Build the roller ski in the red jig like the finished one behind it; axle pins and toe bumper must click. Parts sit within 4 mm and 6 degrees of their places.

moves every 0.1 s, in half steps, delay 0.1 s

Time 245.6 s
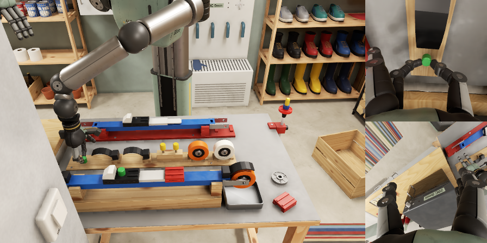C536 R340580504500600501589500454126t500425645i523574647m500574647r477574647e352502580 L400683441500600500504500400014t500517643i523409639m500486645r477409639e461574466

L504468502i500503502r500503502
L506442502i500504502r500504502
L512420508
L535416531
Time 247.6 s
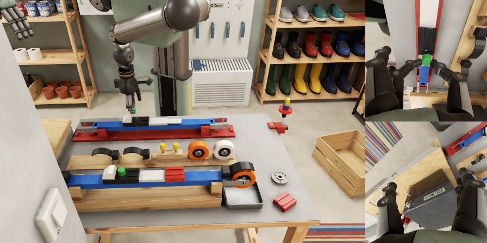C536 R340580504500600501589500454126t500425645i523574647m500574647r477574647e352502579 L445655486500600500504500400014t500517643i523422645m500486645r477422645e500552451

L502500502
hold
hold
hold
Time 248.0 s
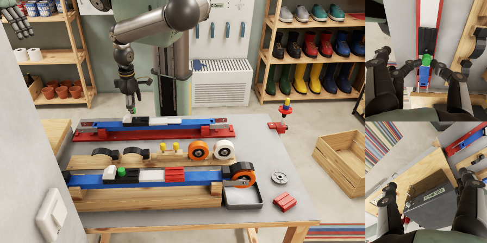C536 R340580504500600501589500454126t500425645i523574647m500574647r477574647e352502579 L445656486500600500504500400014t500517643i523422645m500486645r477422645e500552451

hold
hold
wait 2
L510516502e502506498
L518532505502500500500
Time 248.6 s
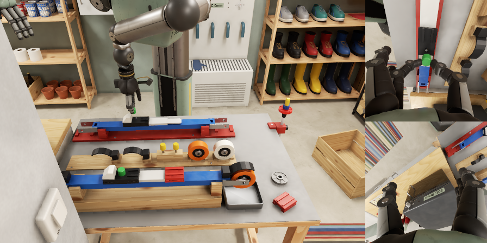C536 R340580504500600501589500454126t500425645i523574647m500574647r477574647e352502579 L445657486500600500504500400014t500517643i523422645m500486645r477422645e500552451

L516528504
L506518500
L502514500
L502512502
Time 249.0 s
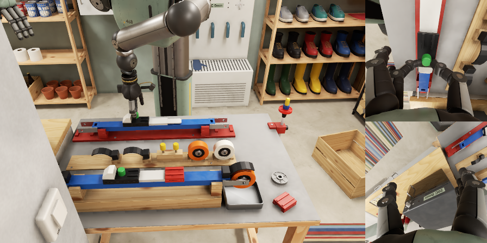C536 R340580504500600501589500454126t500425645i523574647m500574647r477574647e352502579 L447662486500600501504501400014t500517643i523422645m500486645r477422645e501556450

L502506502500500502500
L502502502
L502500502
hold
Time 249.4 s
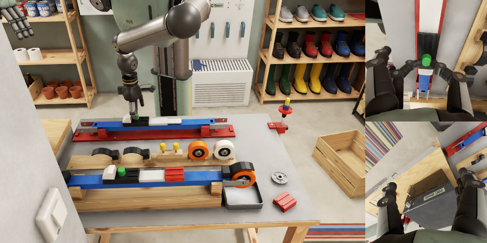C536 R340580504500600501589500454126t500425645i523574647m500574647r477574647e352502579 L447663486499600501504501400014t500517643i523422645m500486645r477422645e501557450

hold
hold
L502508502
L502518502
L502522502
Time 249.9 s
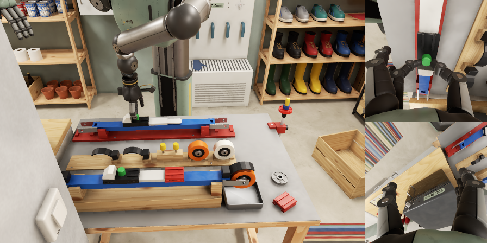C536 R340580504500600501589500454126t500425645i523574647m500574647r477574647e352502579 L447665486499600501504501400014t500517643i523422645m500485645r477422645e501558450

L502524502
L504524502
L504520502
hold
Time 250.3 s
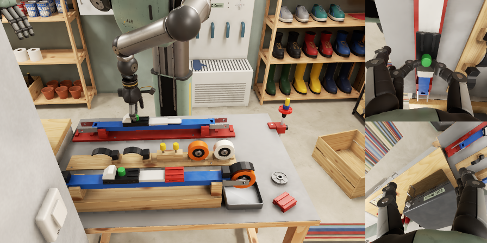C536 R340580504500600501589500454126t500425645i523574647m500574647r477574647e352502579 L447666486499600501504501400013t500516642i523422645m500486644r477422645e500559450

hold
L508504502t500473485m500541473
L510494502t500490496m500516494
L510494502t500500499m500501500
Lt500500499m500501500
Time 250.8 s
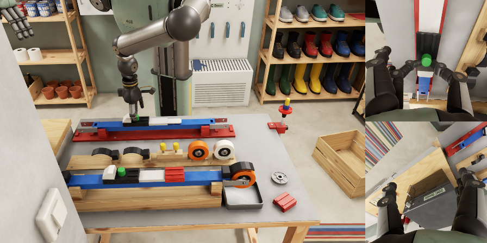C536 R339580504500600501589500454126t500425645i523574647m500574647r477574647e352503579 L447665486499600502504502400015t500517643i523422645m500485645r477422645e501559450

L508496502t500500499m500501500
Lm500500499
Lt500501500m500498499
Lt500506501i500492496m500493500r500492496
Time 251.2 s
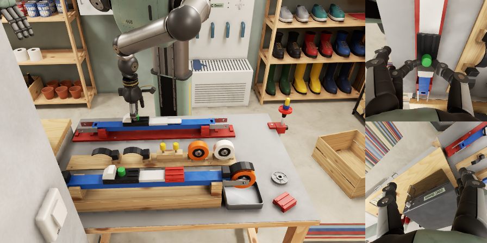C536 R340580504500600501589500454126t500425645i523574647m500574647r477574647e352502580 L447665486499600501504501400019t500520643i523422645m500483645r477422645e501559450

Lt500509502i500484491m500491501r500484491
L502496500i500483490r500483490
L502482500t500504501i500485490m500496501r500485490
L506464498500498500500i500490493r500490493
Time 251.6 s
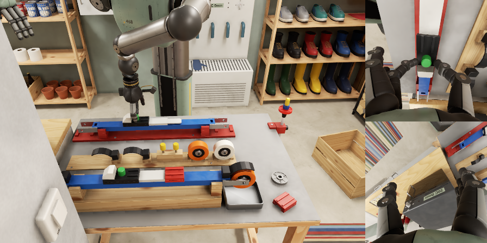C536 R340580504500600501589500454126t500425645i523574647m500574647r477574647e352502579 L448664486500600501504501400035t500527644i523407636m500475646r477407636e502558450

L524452487500482500500i500493495r500493495e536462503
L549448469500464498500t500502500m500497500
L573460452500446498500t500506500m500494500
L590478441500432500500t500509500i500498498m500491500r500498498
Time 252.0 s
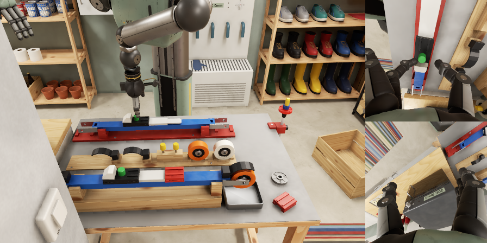C536 R340580504500600501589500454126t500425645i523574647m500574647r477574647e352503579 L454654481500600501523501403038t500528644i523399631m500473646r477399631e517551450

L596488437500428500500t500511500m500490500
L596488435498426498500t500511500m500490500
L596488437498426498500e613504535
L594488439498426498500
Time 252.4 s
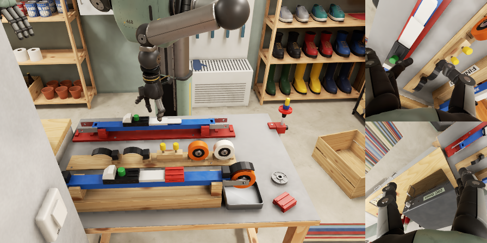C536 R340580504500600501589500454126t500425645i523574647m500574647r477574647e352502579 L475652467499600501570501429061t500540645i523399631m500461646r477399631e545552456

L592488439500426498500
L594488437500426498500
L592488437498428498500
L592486435498426500500
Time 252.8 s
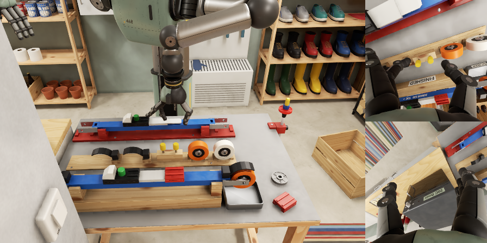C536 R340580504500600501589500454126t500425645i523574647m500574647r477574647e352502579 L496649453499600501597501478066t500543645i523399631m500459646r477399631e566557467

L592486437498426500500
L594486437498428498500
L592486437498428498500e529508531
L590486437498428498500e521496525
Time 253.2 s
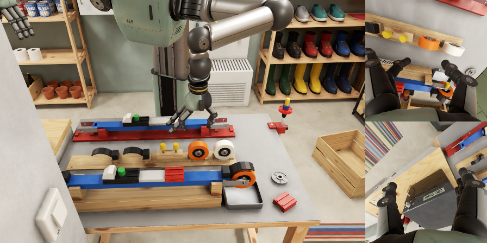C536 R340580504500600501589500454126t500425645i523574647m500574647r477574647e352502579 L517647438499600501594501533066t500543645i523399631m500459646r477399631e577561476

L592486437498426498500e513488518
L592486437498426498500e506484510
L594484437498426498500e502488504
L592484439500428498500e496492496
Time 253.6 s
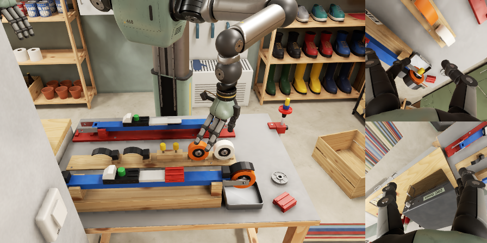C536 R340580504500600501589501454126t500425645i523574647m500574647r477574647e352502579 L537644423499600500562500579066t500543645i523399631m500459646r477399631e580559480

L590486439500428498500e488490488
L592486435498426498500e481486479
L592488435498426498500e473482473
L588492437498430498500e461482463
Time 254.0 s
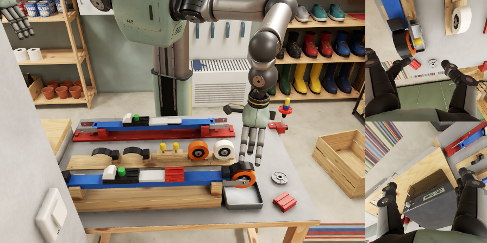C536 R340580504500600501589501454126t500425645i523574647m500574647r477574647e352502579 L558642409499600501510499600066t500543645i523399631m500459646r477399631e576556476

L586506439498430498500e449490452
L582522440498432500500e434504440
L568554450498444500500e432528440
L547584463498460498500
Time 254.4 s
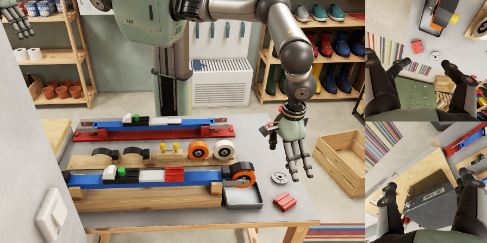C536 R340580504500600501589501454126t500425645i523574647m500574647r477574647e352502579 L577645395499600500459499591066t500543645i523399631m500459646r477399631e564557465

L525604481500478498500
L504612496e457590473
L496592504498500500500
L498560508
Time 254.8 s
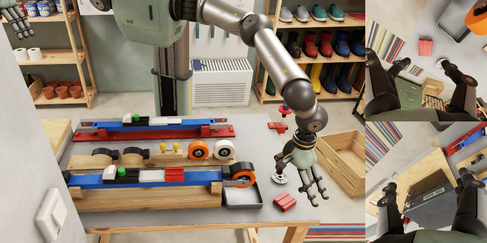C536 R340580504500600501589501454126t500425645i523574647m500574647r477574647e352503580 L582667391500600500446500584066t500543645i523399631m500459646r477399631e554574459

L496530506
L498518504
L498510502
hold
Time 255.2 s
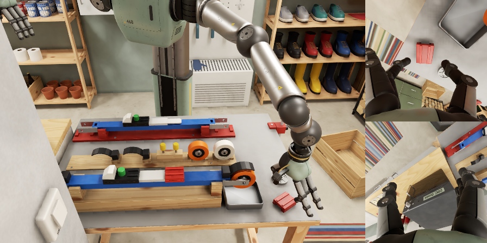C536 R340580504500600501589501454126t500425645i523574647m500574647r477574647e352503579 L582674391500600499446500584066t500543645i523399631m500459646r477399631e553578459

hold
hold
hold
hold
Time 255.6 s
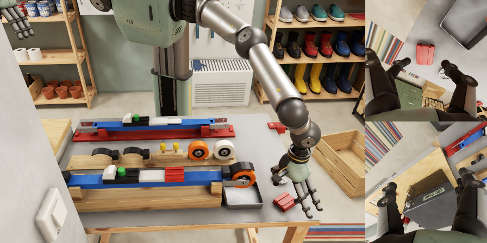C536 R340580504500600501589501454126t500425645i523574647m500574647r477574647e352503579 L582674391500600499446500584066t500543645i523399631m500459646r477399631e553578459

hold
L496496506
L494494508
hold
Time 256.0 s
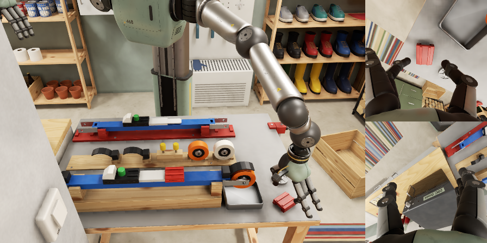C536 R340580504500600501589501454126t500425645i523574647m500574647r477574647e352503579 L582674392500600499446500584066t500543645i523399631m500459646r477399631e554577459

hold
L496498504
hold
L502502504
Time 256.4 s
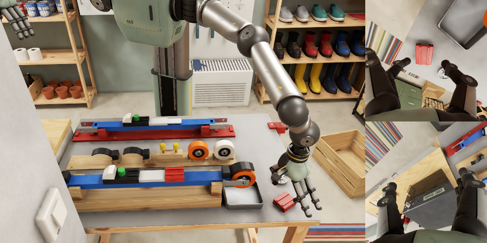C536 R340580504500600501589501454126t500425645i523574647m500574647r477574647e352503579 L582674392500600499446500584066t500543645i523399631m500459646r477399631e554577459

L512514504502498500500
L514526502t500497500i500498498m500503500r500498498
L506538502t500493500m500506500
L502542504t500490500m500509500
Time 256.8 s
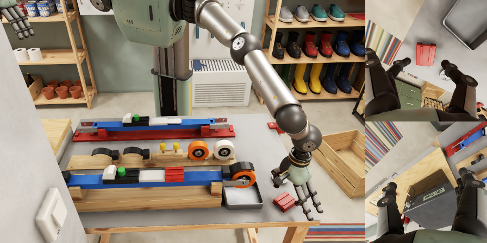C536 R340580504500600501589501454126t500425645i523574647m500574647r477574647e352503579 L584680391500600501446499584061t500540645i523399631m500461646r477399631e548585458

L500540506t500489500m500511500
L498528506t500492499i500499499m500513498r500499499
L498514504t500500501i500498498m500501500r500498498
Lt500491498i500498498m500514497r500498498
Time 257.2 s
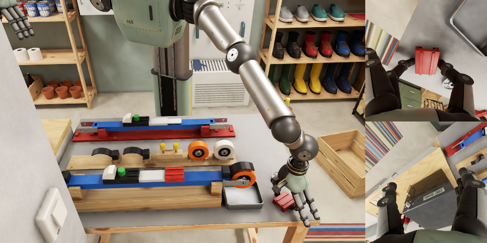C536 R340580504500600501589501454126t500425645i523574647m500574647r477574647e352502579 L584686392500600500446500584045t500533645i523400632m500470646r477400632e546591458

L498498504t500474491i500501500m500537485r500501500
Lt500460482i500503503m500553468r500503503
Lt500460481i500505504m500553467r500505504
Lt500463484i500505504m500551470r500505504
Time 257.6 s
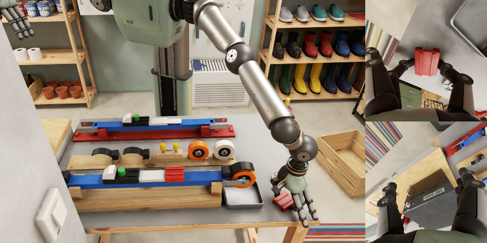C536 R340580504500600501589501454126t500425645i523574647m500574647r477574647e352503579 L584687391500600500446500584041t500530644i523405635m500472646r477405635e546591458

Lt500466486i500505504m500548474r500505504
Lt500468488i500504503m500546477r500504503
L500486504t500470489i500503502m500543479r500503502
L500464504t500471490m500542480
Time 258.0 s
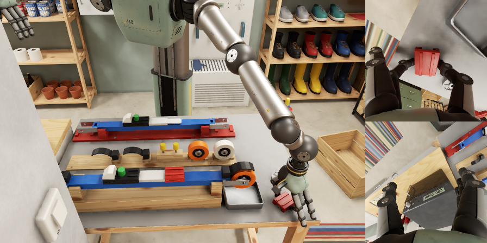C536 R340580504500600501589501454126t500425645i523574647m500574647r477574647e352503579 L584686391500600500446500584041t500530644i523410639m500472646r477410639e546590458

L498438504t500472490m500542481
L498412504i500502501m500541481r500502501e522434497
L500396506
L498392506i500502501r500502501
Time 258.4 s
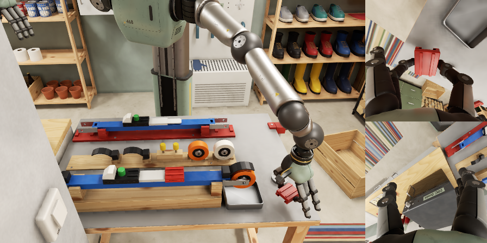C536 R340580504500600501589501454126t500425645i523574647m500574647r477574647e352503579 L584669391500600500445500584041t500530644i523412641m500472646r477412641e552577458

L498390506i500503502r500503502
L498390506
L498400506
L498416506e490458496
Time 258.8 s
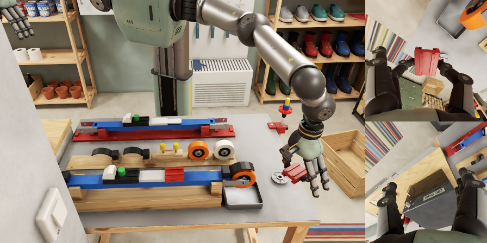C536 R340580504500600501589501454126t500425645i523574647m500574647r477574647e352503579 L584647391499600500445500584041t500530644i523415642m500472646r477415642e553565458

L498440506t500472491i500499499r500499499e492468496
L498470508e492488496
Li500500499r500500499e490502496
Lt500473491i500502501m500540482r500502501
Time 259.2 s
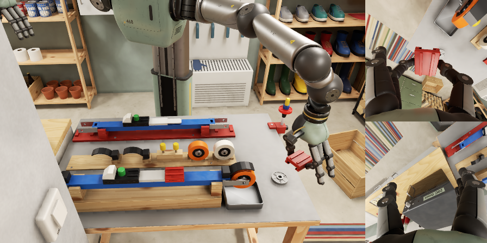C536 R340580504500600501589501454126t500425645i523574647m500574647r477574647e352502579 L584639391499600500445499584041t500530644i523415642m500472646r477415642e552560458

Li500504502m500539483r500504502
Lt500474491i500505502r500505502
Lm500538483
Li500503501m500538484r500503501
Li500502501r500502501
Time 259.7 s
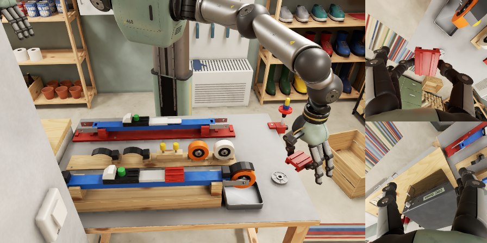C536 R340580504500600501589501454126t500425645i523574647m500574647r477574647e352502579 L584639391499600501445499584041t500531644i523422645m500472646r477422645e552560458

hold
L498498506
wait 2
B499496506
B496487518
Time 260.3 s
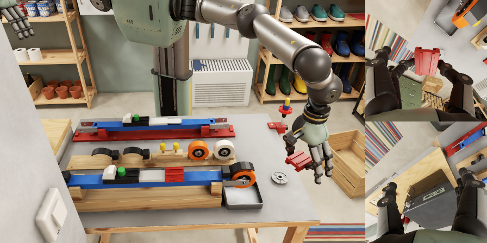C536 R340580504500600501589501454126t500425645i523574647m500574647r477574647e352502579 L584640391499600501445499584041t500531644i523422645m500472646r477422645e552560459

B494475533
B492465545
B491456556
B489449565
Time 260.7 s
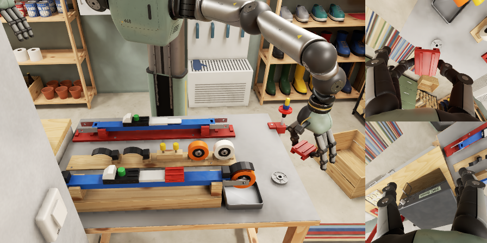C536 R340580498500600501593501464126t500425645i523574647m500574647r477574647e341503574 L596640413499600501436499577041t500531644i523422645m500472646r477422645e556560480

B489446570
B489445573
B489447571
B490450566
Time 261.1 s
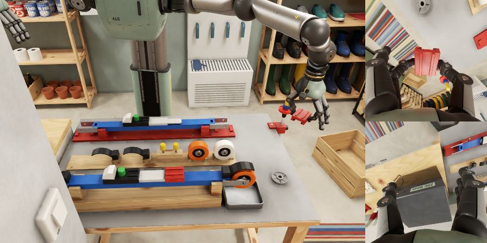C536 R341580487500600501599500485126t500425645i523574647m500574647r477574647e326502560 L608639459499600500421499562041t500531644i523422645m500472646r477422645e556560515

B491456559
B492463550
B494473536
B496482523
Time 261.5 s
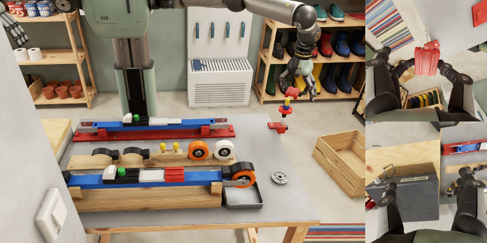C536 R343580478500600501600500502126t500425645i523574647m500574647r477574647e317502549 L611639495499600500412499548041t500531644i523422645m500472646r477422645e551560540

hold
hold
hold
hold
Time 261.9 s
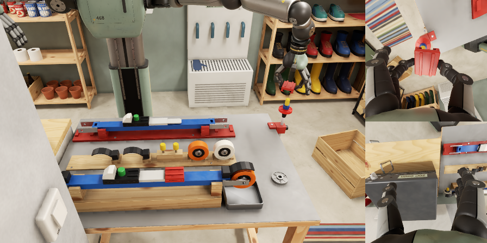C536 R344580476499600501600500504126t500425645i523574647m500574647r477574647e317502547 L611640500499600500411499546041t500531644i523422645m500472646r477422645e550560542

hold
hold
hold
hold
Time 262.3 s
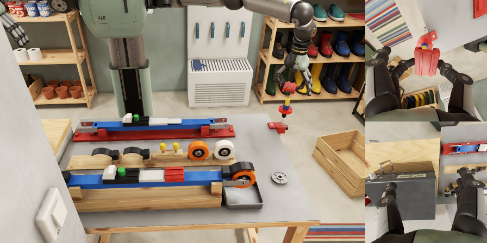C536 R344580477499600500600501505126t500425645i523574647m500574647r477574647e316502548 L611639500499600500411499545041t500531644i523422645m500472646r477422645e551560542

hold
hold
L484500504500516500500
L466500501500534500500
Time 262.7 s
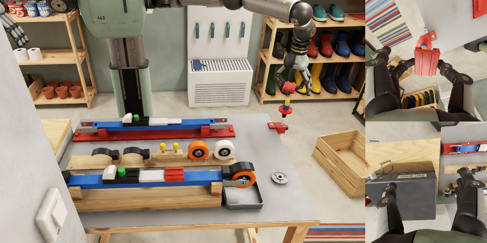C536 R344580476499600501600501505126t500425645i523574647m500574647r477574647e316502548 L611640500499600501412499547041t500531644i523422645m500472646r477422645e552559544

L450500501498552500500
L440504500498566500500
L436508498498572500500
L432510494500574500500
